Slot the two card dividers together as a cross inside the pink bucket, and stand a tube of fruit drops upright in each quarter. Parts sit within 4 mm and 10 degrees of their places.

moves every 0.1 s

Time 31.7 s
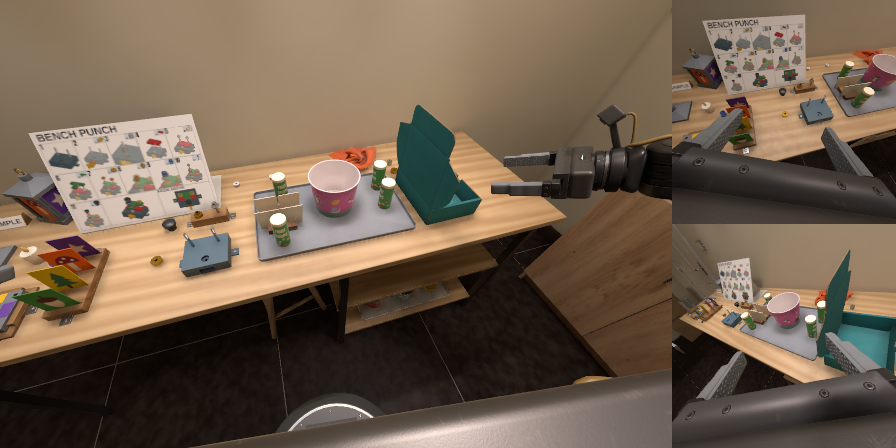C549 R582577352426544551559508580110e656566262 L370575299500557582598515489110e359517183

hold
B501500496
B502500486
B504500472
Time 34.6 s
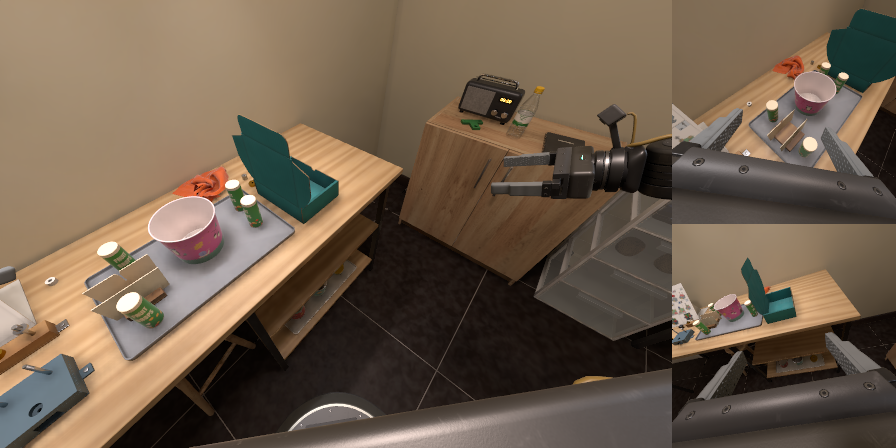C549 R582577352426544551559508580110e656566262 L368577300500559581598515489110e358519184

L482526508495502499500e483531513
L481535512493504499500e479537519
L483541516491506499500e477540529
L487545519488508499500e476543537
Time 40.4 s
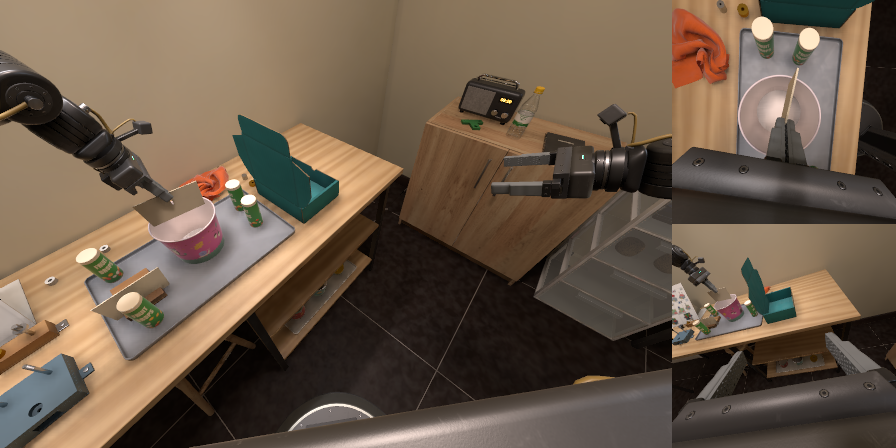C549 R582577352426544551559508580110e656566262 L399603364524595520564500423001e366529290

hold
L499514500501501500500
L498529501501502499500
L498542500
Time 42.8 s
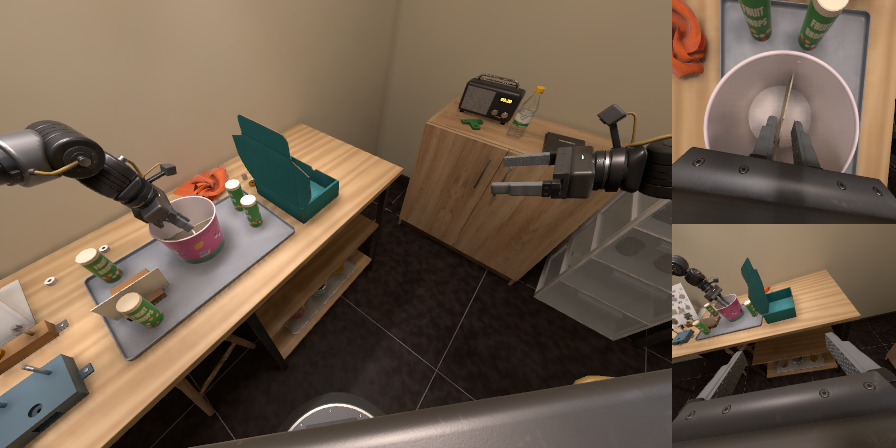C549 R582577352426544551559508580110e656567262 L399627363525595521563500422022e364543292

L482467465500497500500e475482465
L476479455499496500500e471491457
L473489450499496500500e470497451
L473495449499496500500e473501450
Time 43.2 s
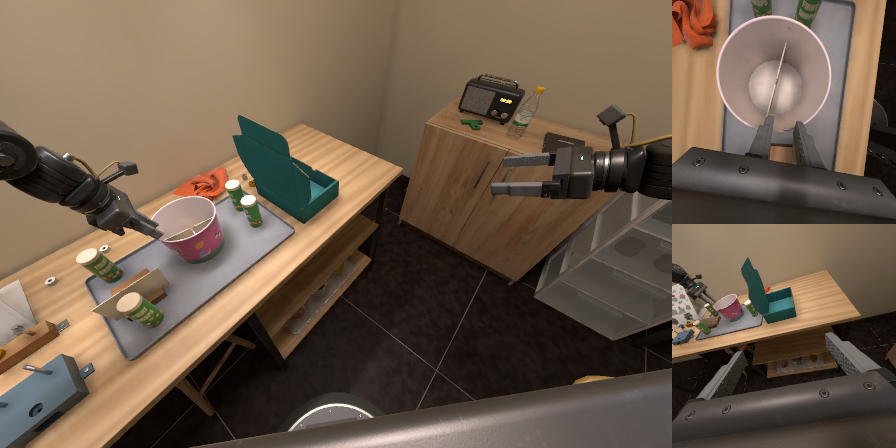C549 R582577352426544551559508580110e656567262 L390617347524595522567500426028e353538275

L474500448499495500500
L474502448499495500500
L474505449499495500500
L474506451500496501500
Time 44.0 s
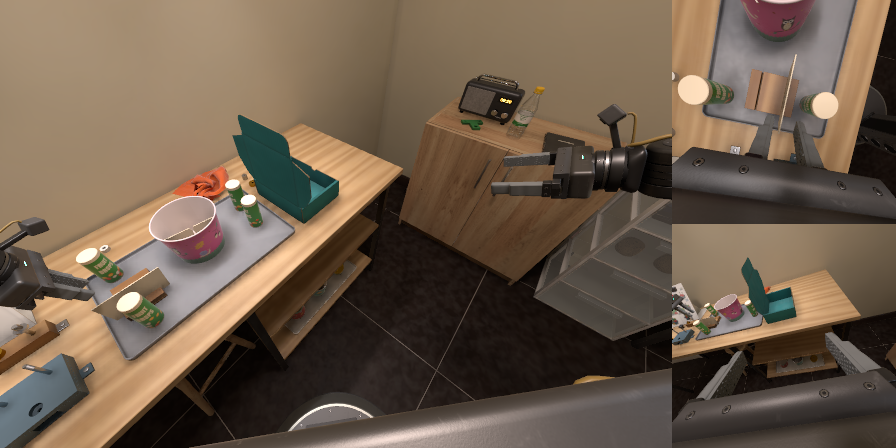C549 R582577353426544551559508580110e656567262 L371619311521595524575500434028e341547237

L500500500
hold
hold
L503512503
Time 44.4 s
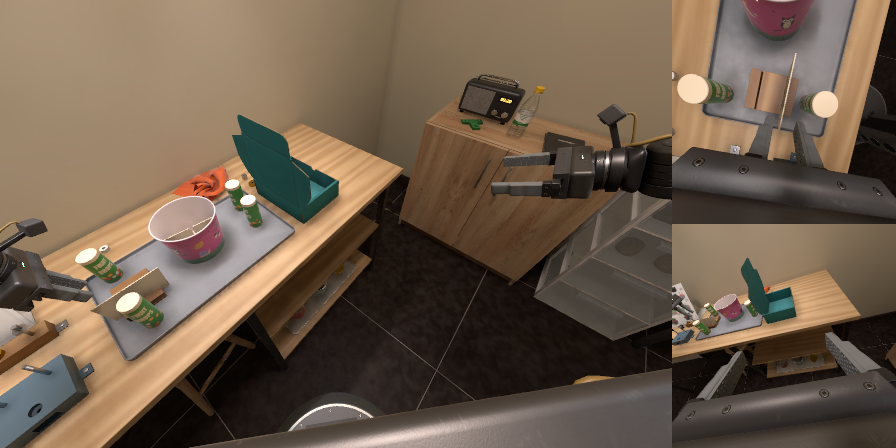C549 R582577352426544551559508580110e656566262 L371619311521595523575500434028e340547236

L505525507
L506531508
L506529508
L506526506
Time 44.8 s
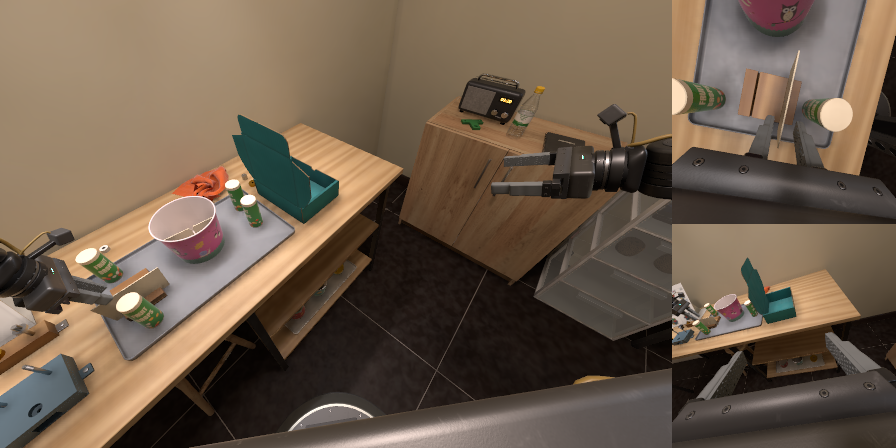C549 R582577352426544551559508580110e656566262 L374630313521595523575500434028e341548241

L505521505501500500472e502501510
L502512503
L501504501
hold
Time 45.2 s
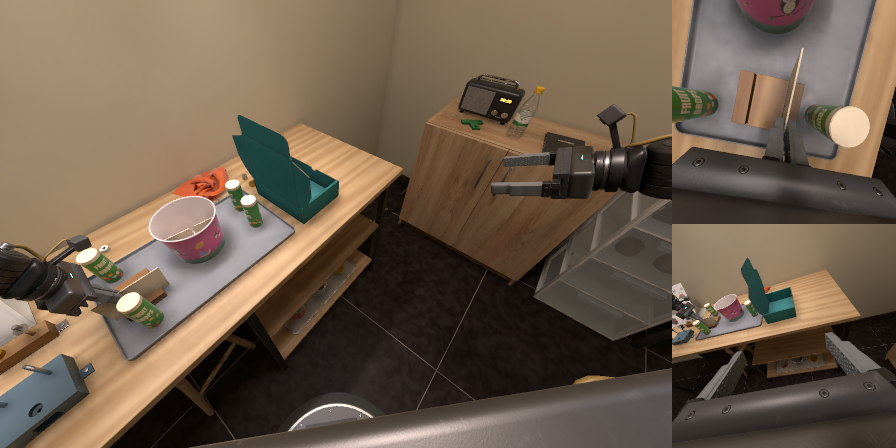C549 R582577352426544551559508580110e656567262 L375636315521595523575500434002e341549244

hold
hold
hold
hold
L500490500
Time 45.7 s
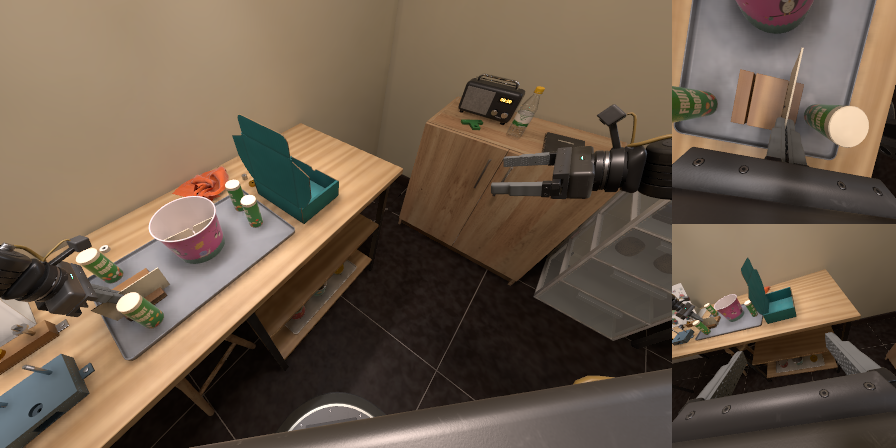C549 R582577352426544551559508580110e656567262 L375636315521595523575500434001e341549244

L500477500
L500464501500499500500
L502456503499497500500
L504450507499494500500
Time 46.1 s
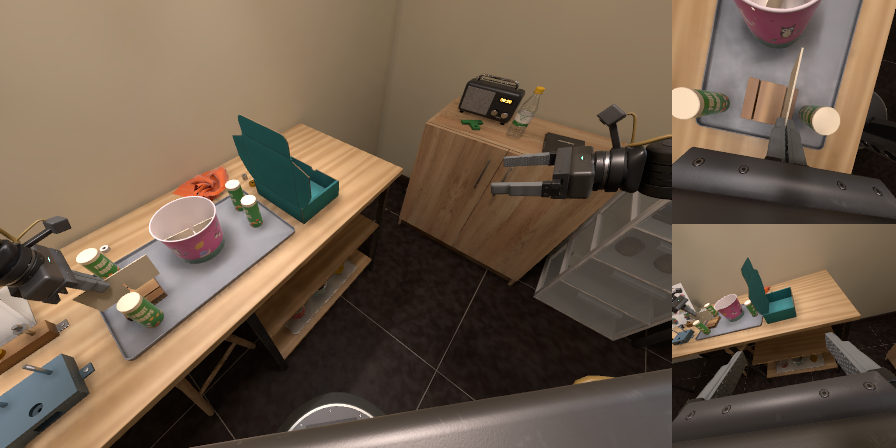C549 R582577353426544551559508580110e656567262 L376620316520595524577500436001e341546242

L506449511500491500500
L509453516500487500500
L512460519500484500500e507477521
L513470522500482500500e509475524
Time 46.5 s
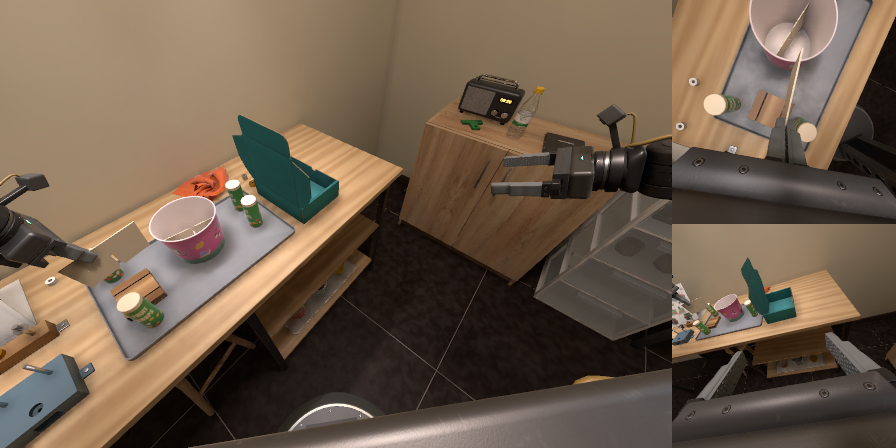C549 R582577352426544551559508580110e656567262 L379602322515595527588500452001e343538248

L513478522500481500500e510476524
L513486522500481500500e511479525
L512490521500482500500e512482526
L512494521500482500500e514480526
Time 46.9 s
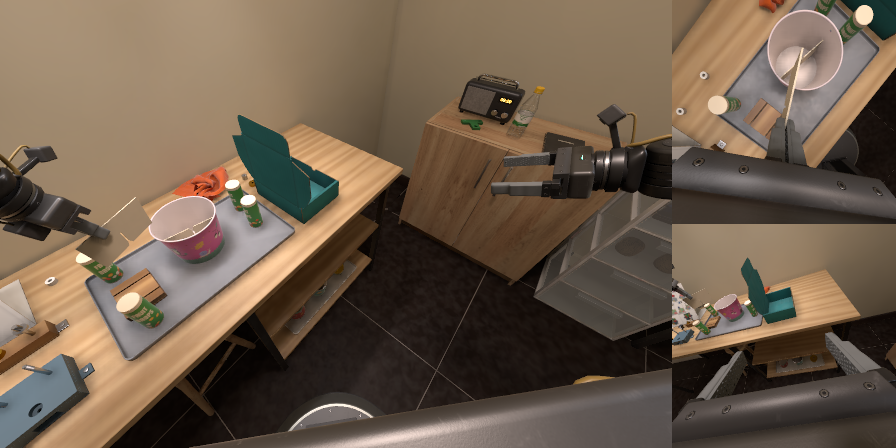C549 R582577352426544551559508580110e656567262 L385596331507595530597500477001e347529258

L512496521500481500500e516480527
L513499521500481500500e517483528
L513500521500481500500
L512502521500481500500
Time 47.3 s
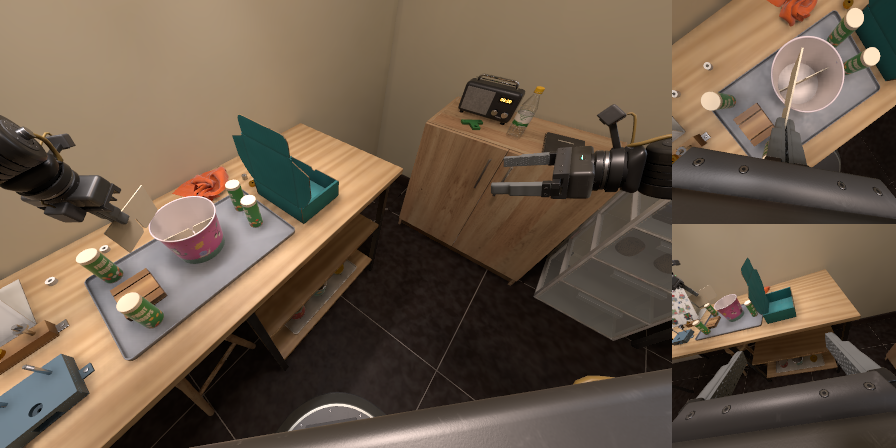C549 R582577352426544551559508580110e656567262 L390596340498595531600500505001e354522270

L512504521501481500500
L512505521501481500500
L513506520500481500500e524490529
L513506520500482500500e527487528
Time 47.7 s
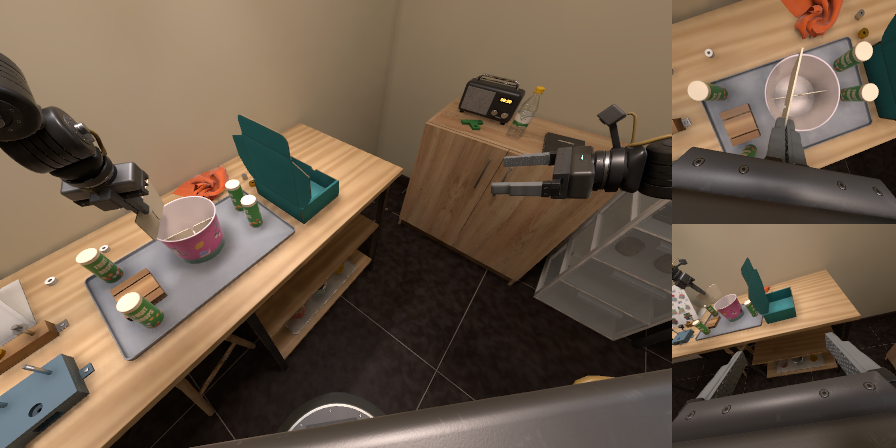C549 R582577352426544551559508580110e656566262 L395598349490595529595500532001e363519282

L513507520500482500500e527491528
L513508520500481500500
L512509519500481500500
L510508517501484500500
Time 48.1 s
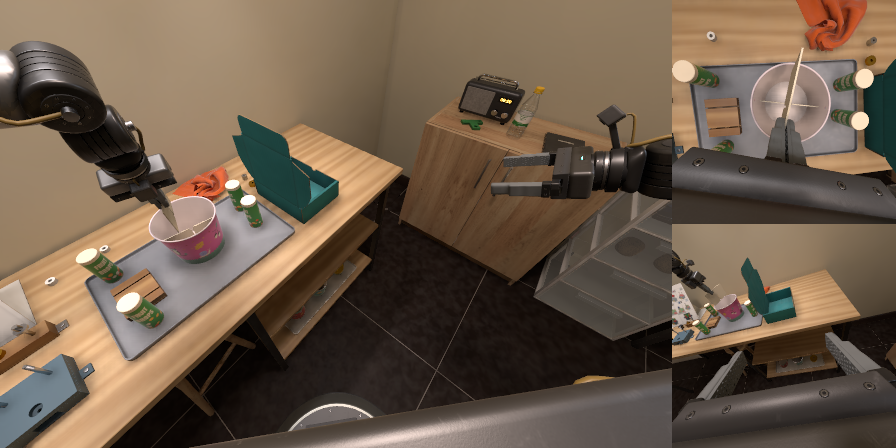C549 R582577352426544551559508580110e656567262 L400602357483595525583500556001e374518294

L508506513501488500500
L504503507500494500500
L501500502500498500500
hold
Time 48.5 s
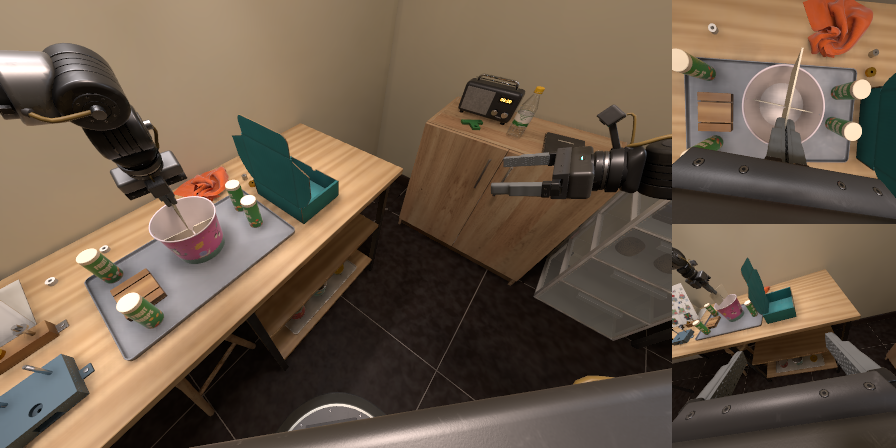C549 R582577352426544551559508580110e656567262 L402603360481595524578500563001e379519299

hold
hold
L502515500
L504529500500500501500
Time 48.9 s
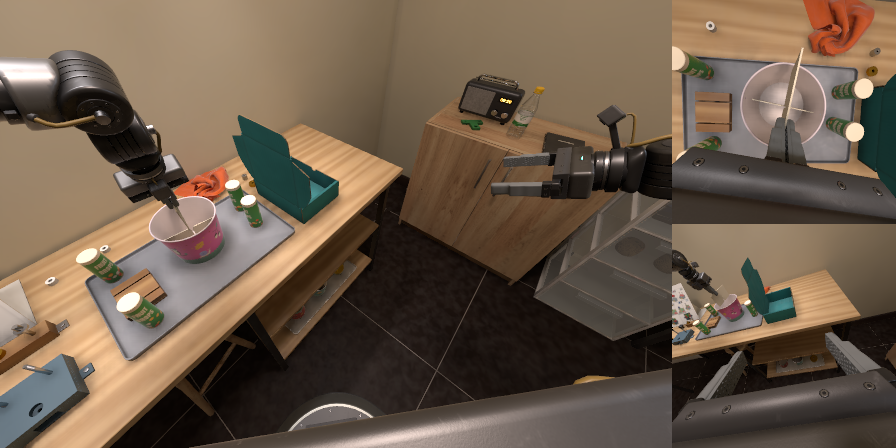C549 R582577353426544551559508580110e656567262 L402607360481595524578500563001e379520299

L502537500
L501536500
L500535499e500519506
L500531499e501518506
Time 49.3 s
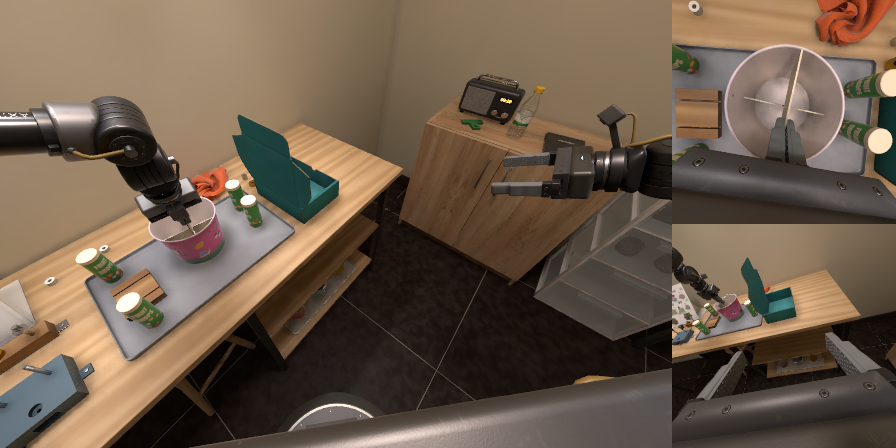C549 R582577352426544551559508580110e656566262 L403622360480595524578501563001e380529303

L501526499e501515505
L501523499
L500523499
L500522499
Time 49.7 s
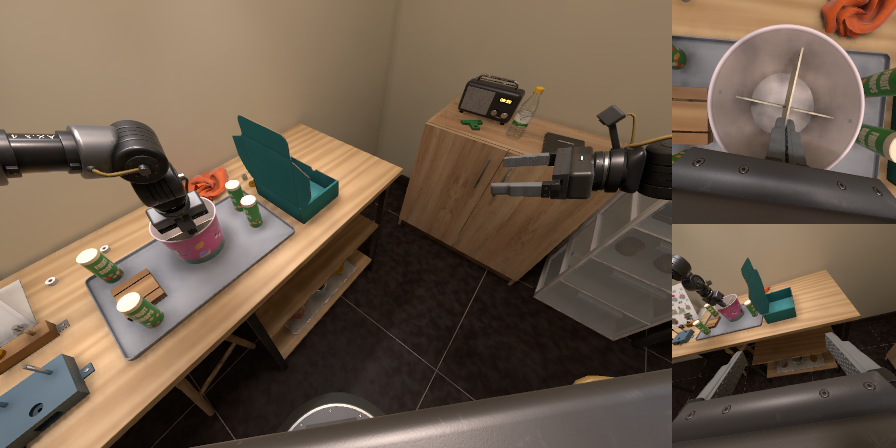C549 R582577353426544551559508580110e656567262 L403630360479595525578500563001e380534305

L500522499
L500520499
L500513499
L500507499
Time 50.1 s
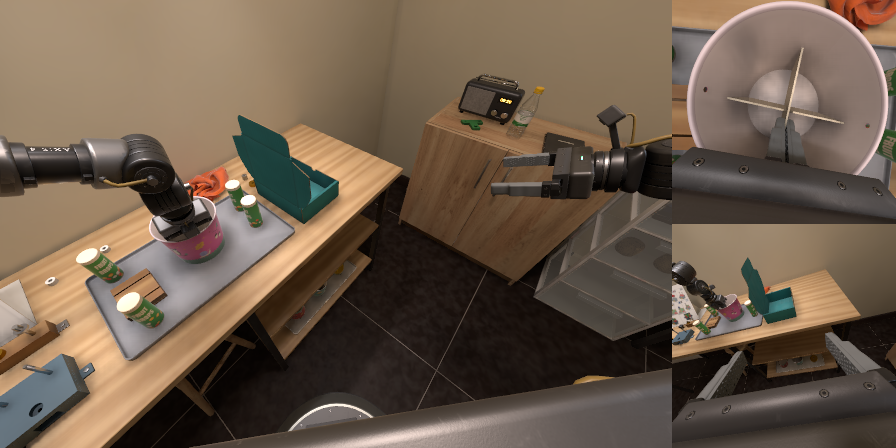C549 R582577353426544551559508580110e656567262 L403636360479595525578500563001e380539306

hold
hold
L500504499499500499521
hold
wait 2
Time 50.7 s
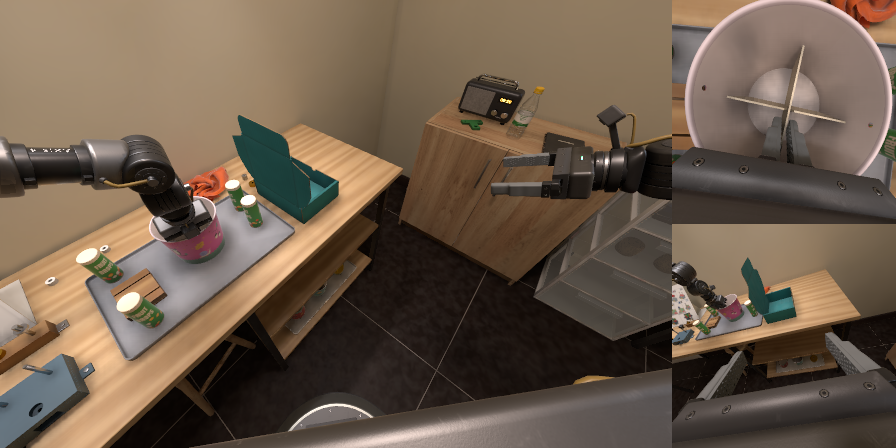C549 R582577352426544551559508580110e656567262 L403637359480595524578500563016e380539306

hold
hold
L500492500
L499480500
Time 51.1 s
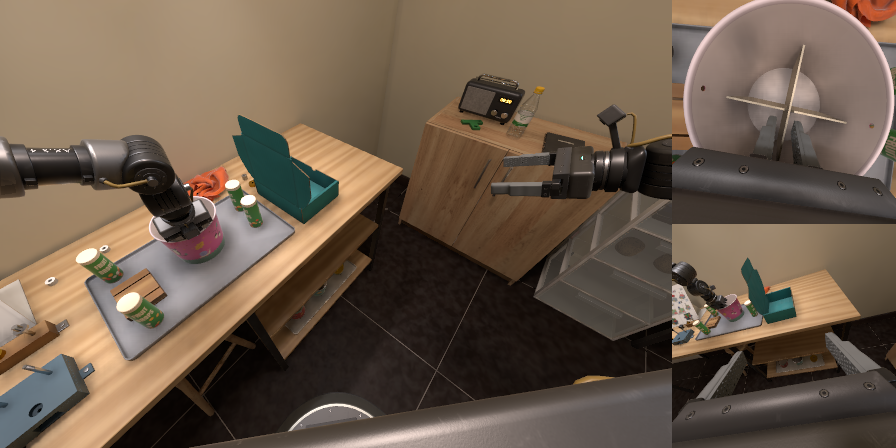C549 R582577352426544551559508580110e656567262 L403636360480595524578500563022e380539306

L496467498
L490457495e491470486
L480456489501499501540
L466463483501498501540
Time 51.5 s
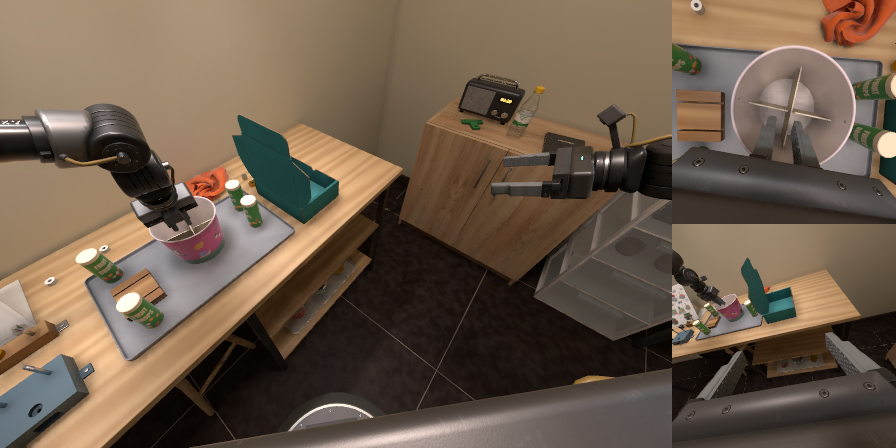C549 R582577352426544551559508580110e656567262 L399620357480595525578500563022e376528300

L455477478500497500540
L449488475500497500540
L447497474500497501527
L448502474501497501500e470505462
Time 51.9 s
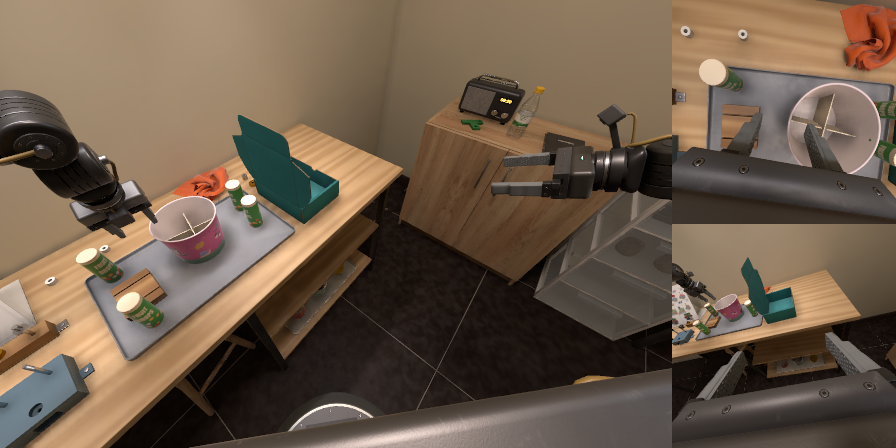C549 R582577352426544551559508580110e656567262 L379613348478594525575500566065e362526285

L449505474501497501500
L450508474501497501500
L453510476500497501500
L461509481500497501500
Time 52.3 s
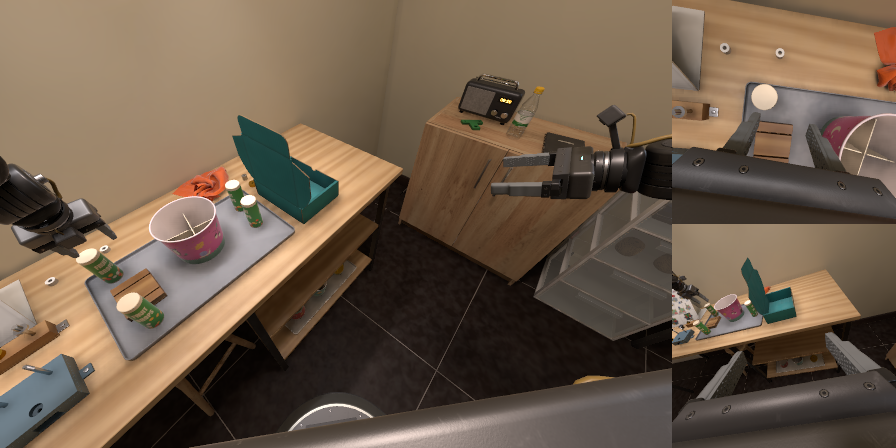C549 R582577353426544551559508580110e656567262 L359616337476594525572500569064e351531269

L473506487
L488503494
hold
hold
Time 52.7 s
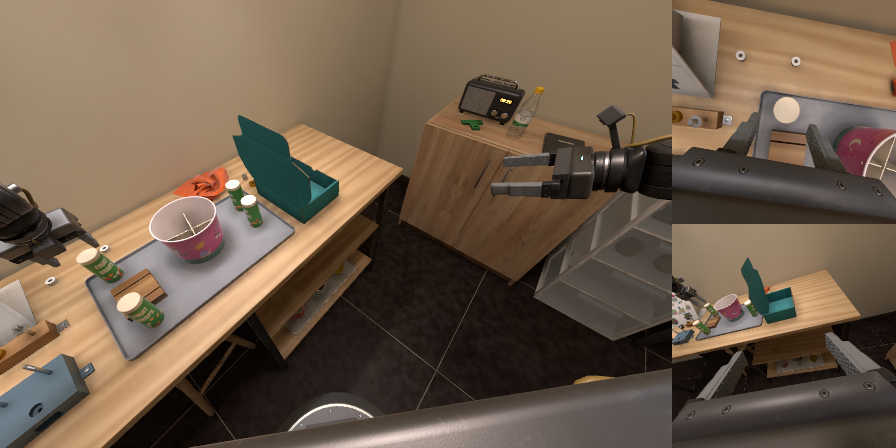C549 R582577352426544551559508580110e656567262 L351618334475594524571500570064e348534263

hold
L498510503
L496519506e500514506
L495524507e499519505
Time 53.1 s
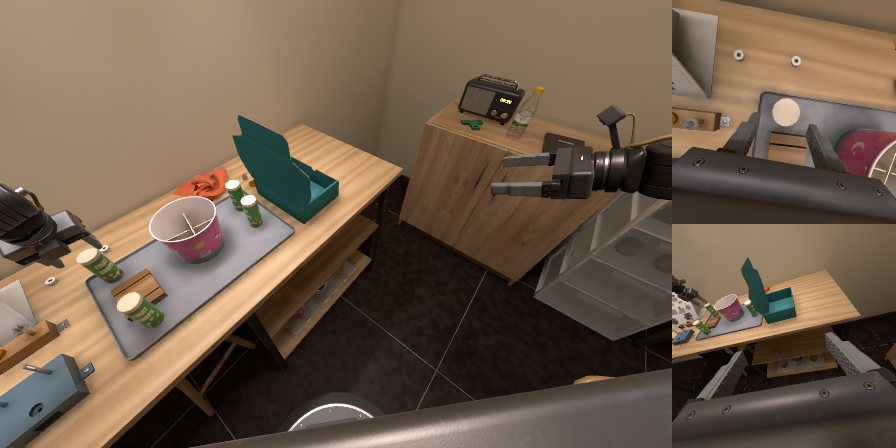C549 R582577353426544551559508580110e656567262 L351622335475594524571501570064e348536265

L494524507
L494521506
L496515505501500500477
L498509502
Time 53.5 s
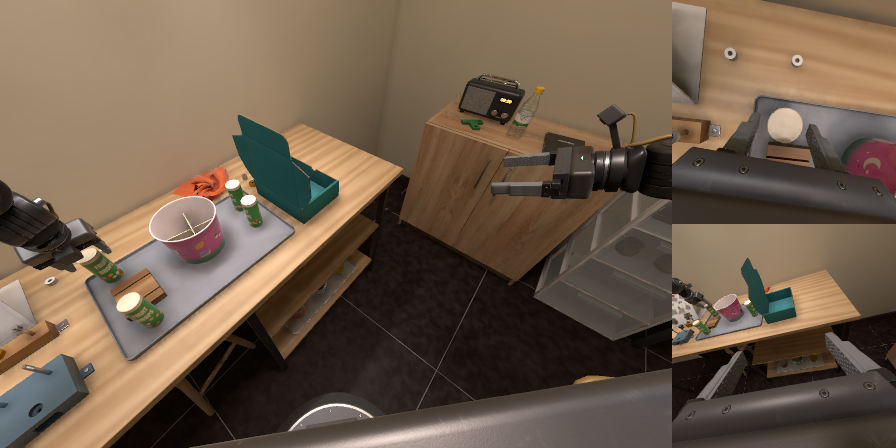C549 R582577352426544551559508580110e656567262 L349631338475594524571500570064e349541267

L499504500
hold
hold
L500500500500500500497
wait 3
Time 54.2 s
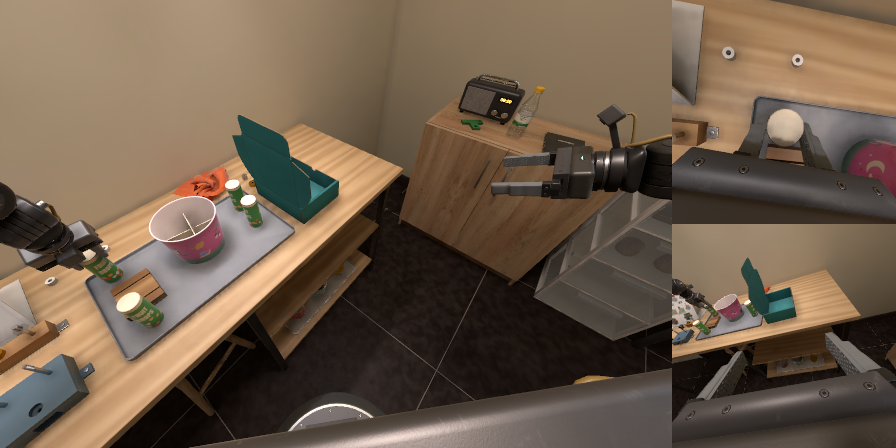C549 R582577352426544551559508580110e656567262 L348632338475594525571500570043e349542268

hold
L501484500
L502468501
L505455504500499500500
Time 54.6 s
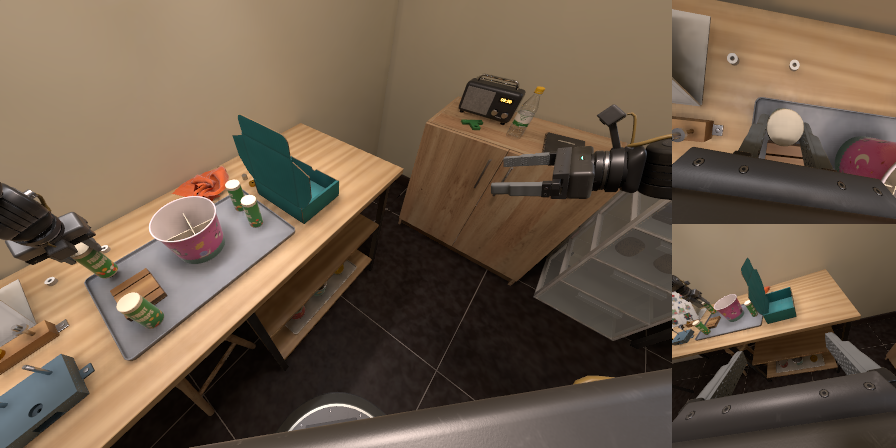C549 R582577352426544551559508580110e656567262 L349623338475594525571500571043e349539266

L510451506500497500500
L518450513500495500500e512473514
L525457518500493500500e520467524
L532464523500491500500e527465532
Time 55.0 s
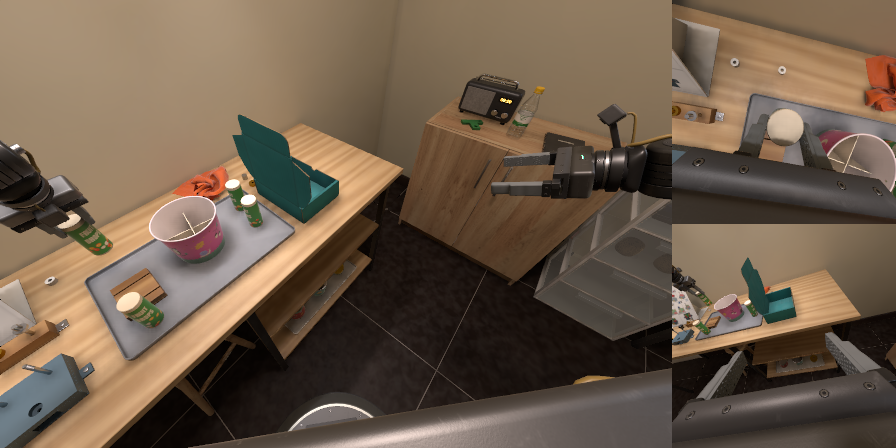C549 R582577352426544551559508580110e656566262 L357604344474594523565500576043e353528271

L537472525499490500500e533467536
L541480528499490500500e539472541
L542487530500489500500e544476541
L543493530500489500500e546482540
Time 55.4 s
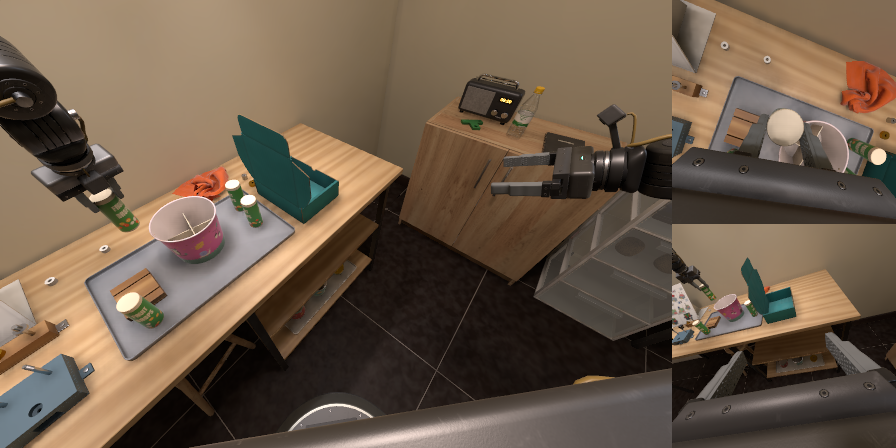C549 R582577352426544551559508580110e656566262 L374597355471594518552500585043e369516288

L541496529500489500500e545491538
L536499524500491500500e539498532
L528501519500493500500e533499524
L516501511500496500500e520498513
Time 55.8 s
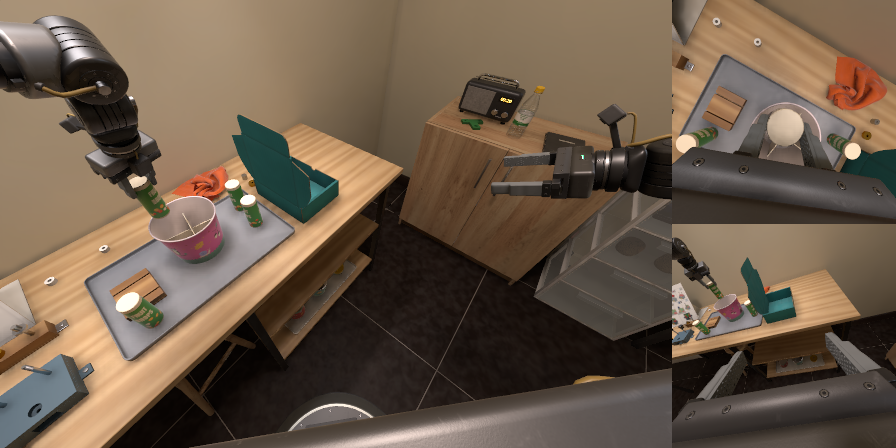C549 R582577352426544551559508580110e656566262 L387596365468594514542500591043e386514301

L505500503501498500500e507498504
hold
hold
hold
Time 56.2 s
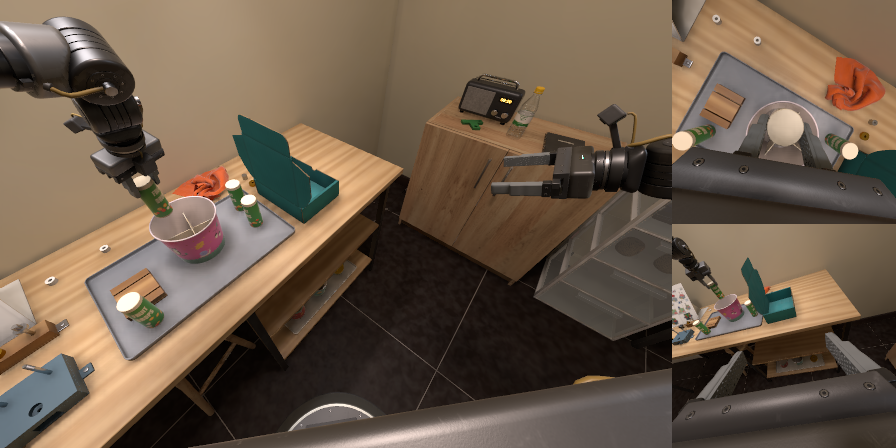C549 R582577352426544551559508580110e656567262 L388597365468594514541500591043e388513302

L501517501
L502535501
L502549501
L502553500
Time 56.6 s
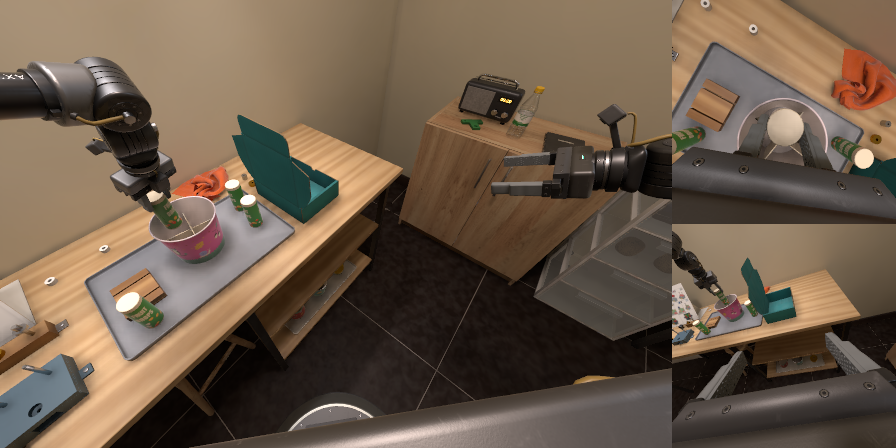C549 R582577352426544551559508580110e656566262 L389612365468594514541500591043e387521305

L503551499
L504542499
L503530499
L501520499500500500509e498518503
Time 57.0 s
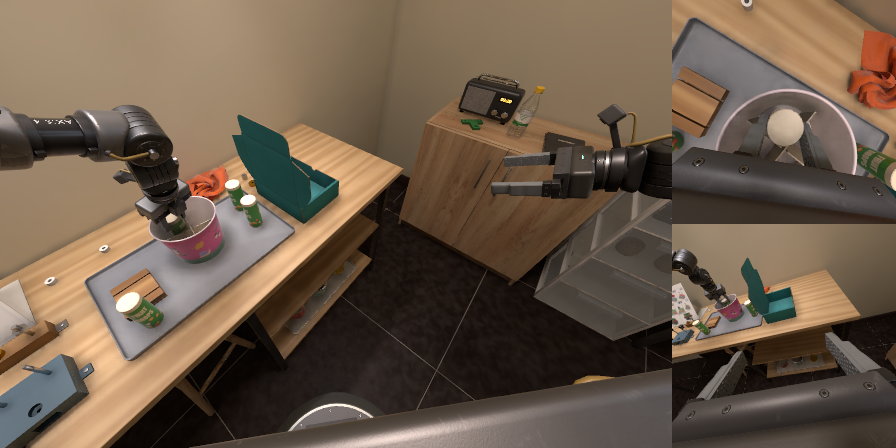C549 R582577352426544551559508580110e656566262 L390628365468594514541500591043e387532308

L500510500e497513501
L499505500e499507501
L499501500
hold
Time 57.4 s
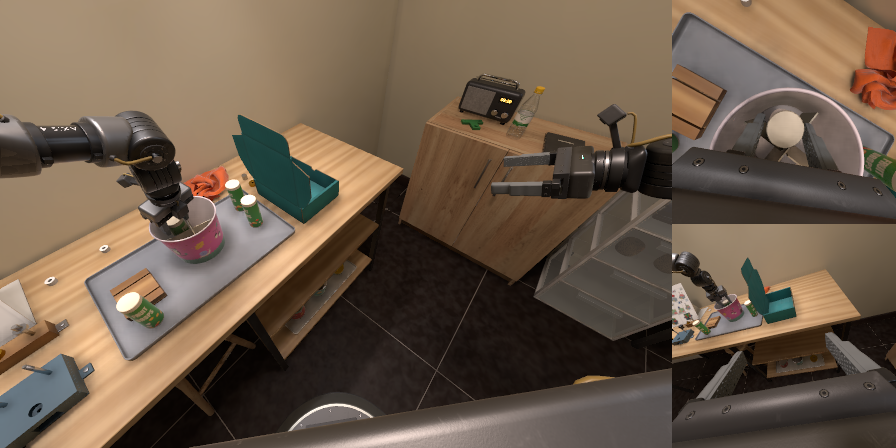C549 R582577352426544551559508580110e656567262 L390630365468594514541500591052e386536309

hold
hold
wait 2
L500488500
L500476497
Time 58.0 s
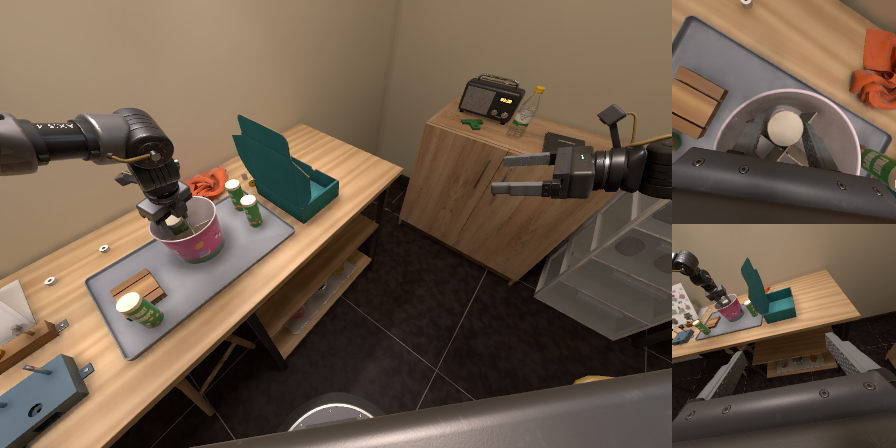C549 R582577352426544551559508580110e656567262 L390627365468594514541500591052e386535308

L501470485500499500500
L502474470499498500512
L502481458500497499500
L502489451500496499500e480480478
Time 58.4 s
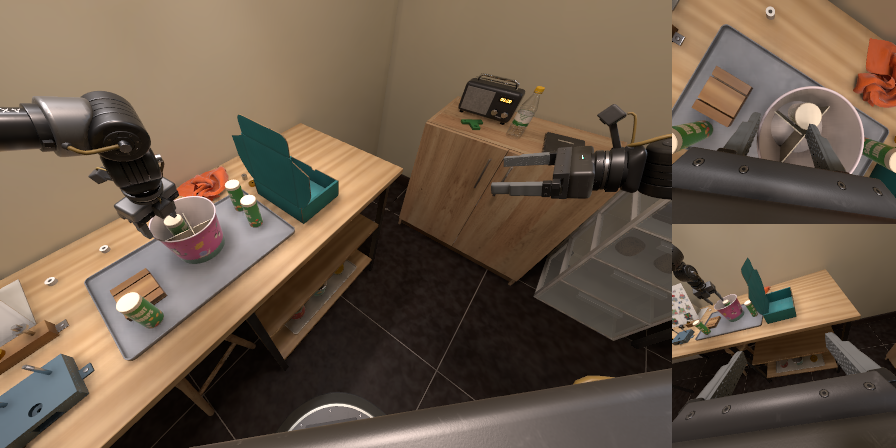C549 R582577352426544551559508580110e656567262 L390617352468594514538499593064e379527302

L502495448499496499500e483479478
L503497446499495499500e483485479
L503500445499495499500e480493479
L502501446499496499500e486491482
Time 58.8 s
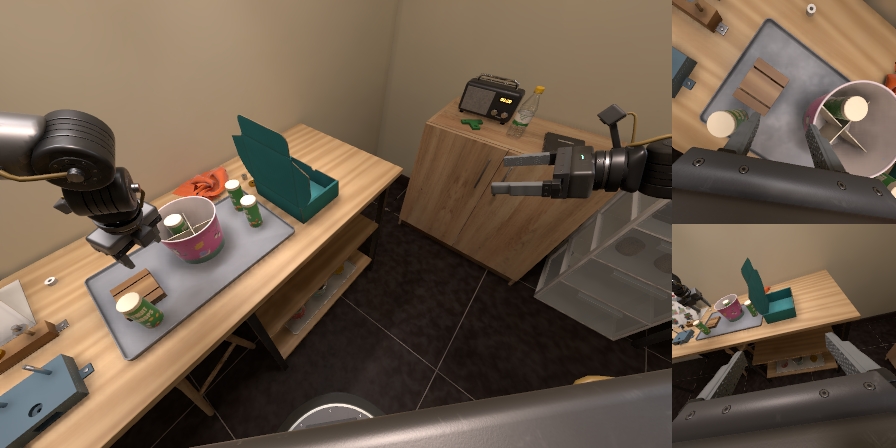C549 R582577352426544551559508580110e656567262 L391616330469594511532499595064e372521293

L502503446499496499500e491488484
L503503447499496499500e492491486
L503503455499496499500e492497489
L502502465499497499500e493499492
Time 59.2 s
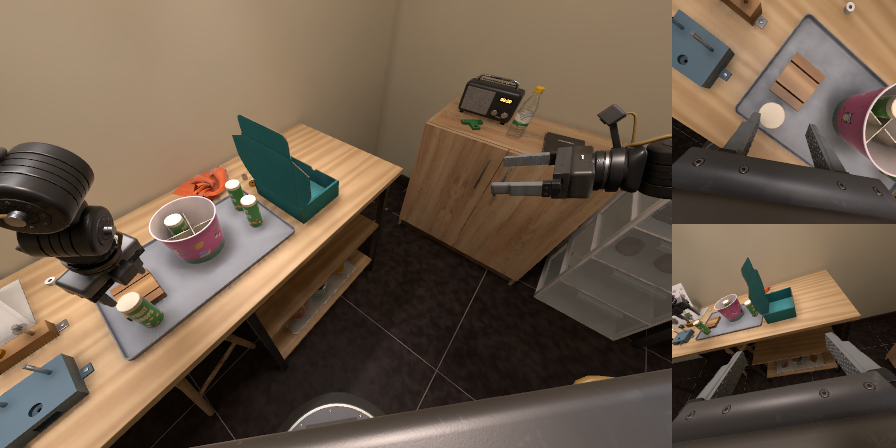C549 R582577353426544551559508580110e656566262 L392617310469595510527499596064e368518287

L500502480
L500501493499499500500
L500501499
hold
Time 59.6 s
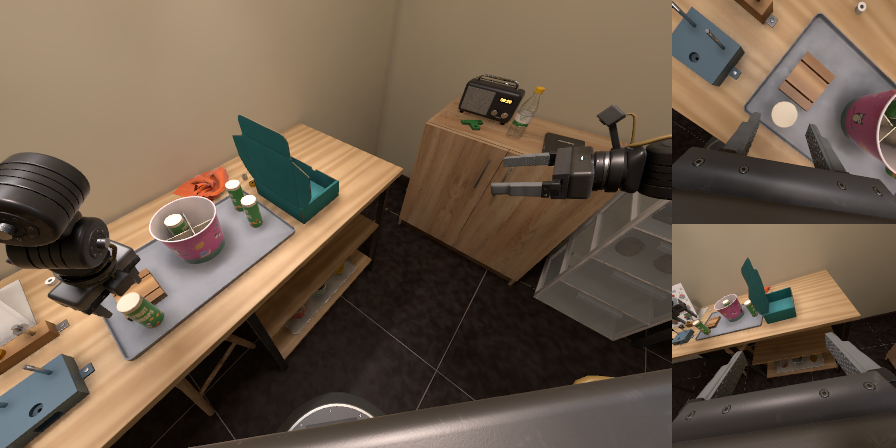C549 R582577352426544551559508580110e656567262 L392618307469595509526500597064e367518286

hold
L497510501
L494520502
L492525502
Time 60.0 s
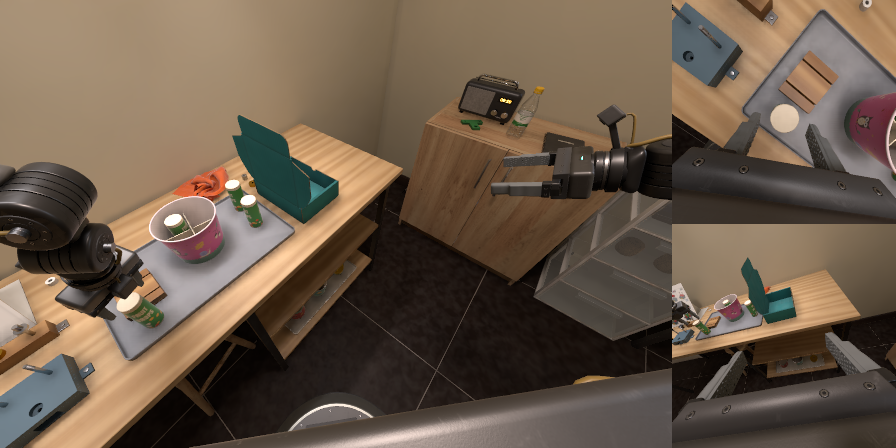C549 R582577352426544551559508580110e656567262 L391623308469595508526500597064e366521287

L492524503
L494520502
L495516501500500500477
L497509500
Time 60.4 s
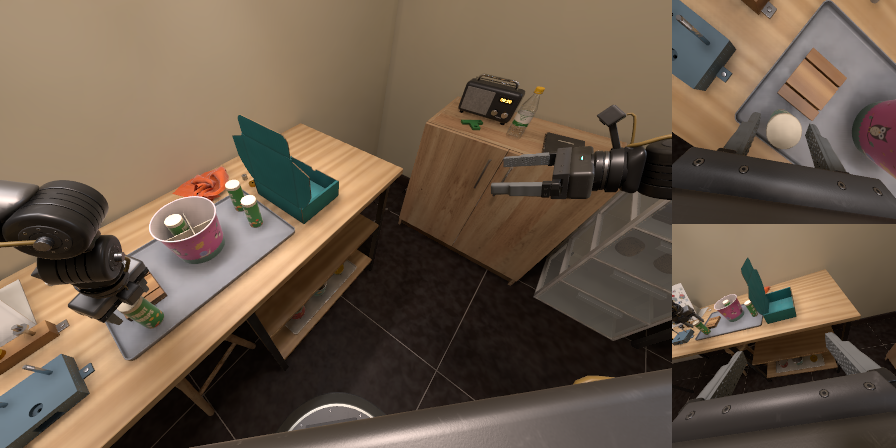C549 R582577352426544551559508580110e656567262 L388631308469595508526500597060e364529288

L499504500
hold
hold
hold
hold
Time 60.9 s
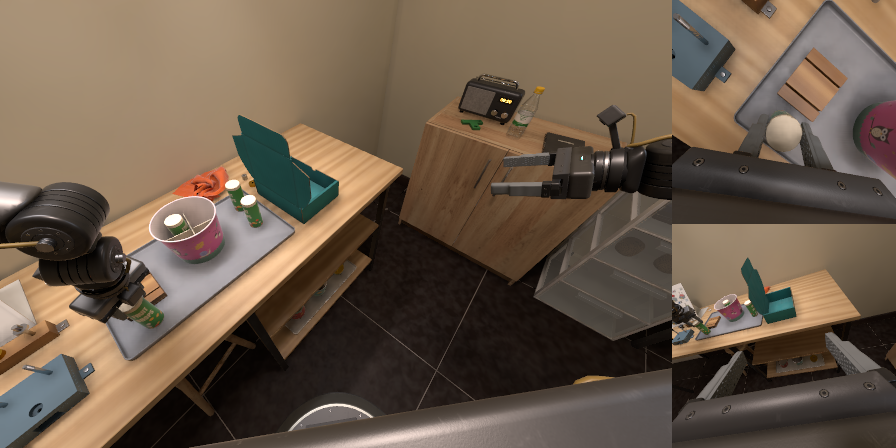C549 R582577352426544551559508580110e656567262 L388632308469595508526500597043e364529288

L500485500
L500469501e500475489
L502455506e502465486
L505450510e505463486
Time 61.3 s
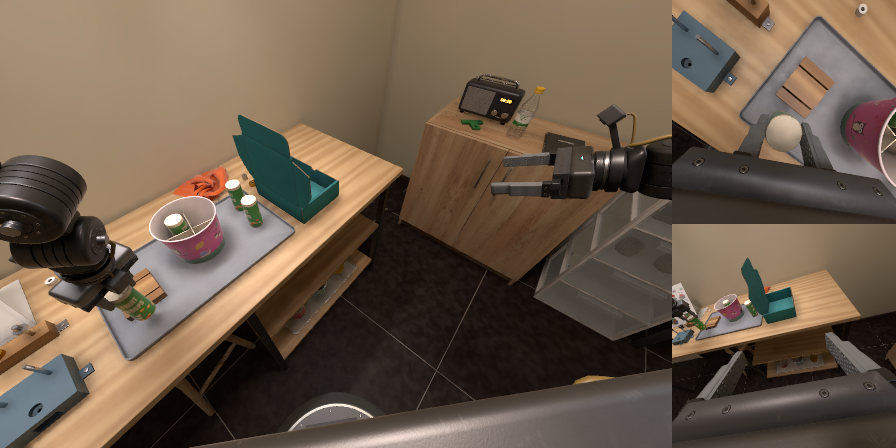C549 R582577352426544551559508580110e656567262 L389618310469595508526500597043e364521285

L507449518500501500500e510465490
L509455526e518464497
L512462534e526465505
L515469541500501500500e530473513
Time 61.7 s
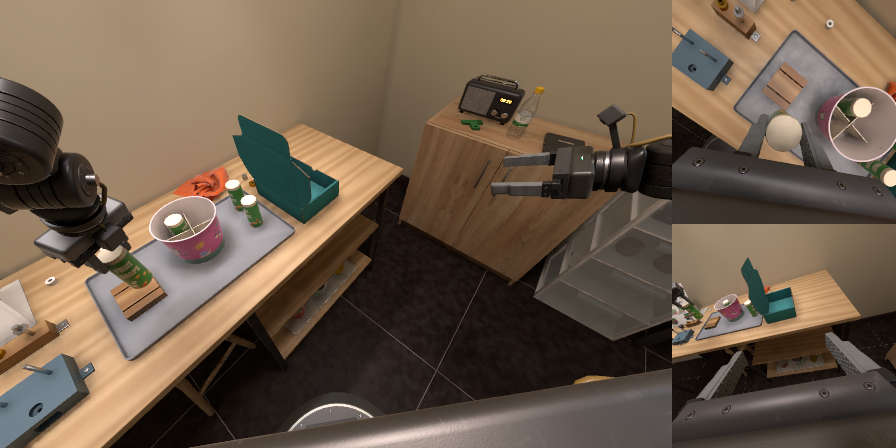C549 R582577352426544551559508580110e656567262 L393600321469595508527500596043e371506283

L517478546e530485520
L518486549500502500500e531494525
L518492550e532500527
L518497550501502500500e533504529
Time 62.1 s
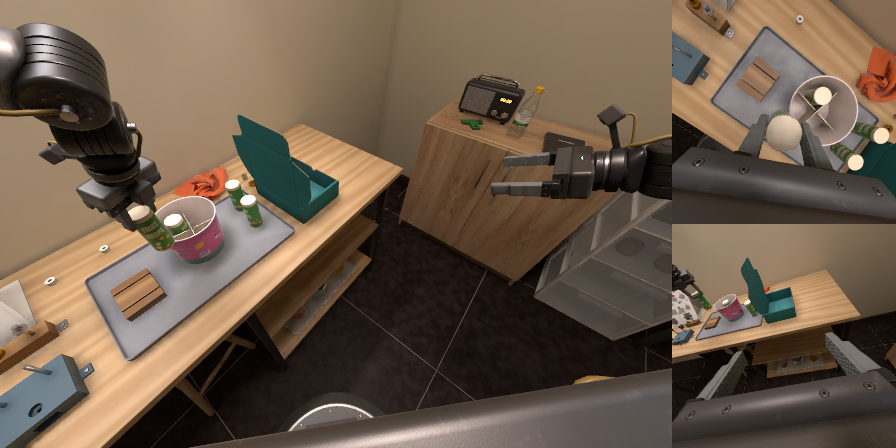C549 R582577352426544551559508580110e656566262 L401595342470595508529501596043e384502292

L518501551e535508530
L518504549501501500500
L516505542500501500500
L512504532
